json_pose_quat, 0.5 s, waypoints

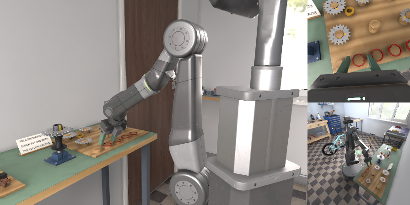R 470 193 30, 48 21 -85, 41 -91 0, 53. Base. Camera -481 353 381, 91 -37 -19, -37 -93 0
{"arm": {"position": [0.470, 0.193, 0.030], "rotation": [0.056, -0.941, -0.199, -0.269], "gripper": 0.053}, "base": [0.000, 0.000, 0.000]}

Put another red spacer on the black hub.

{"arm": {"position": [0.469, 0.193, 0.025], "rotation": [0.056, -0.942, -0.199, -0.265], "gripper": 0.013}}
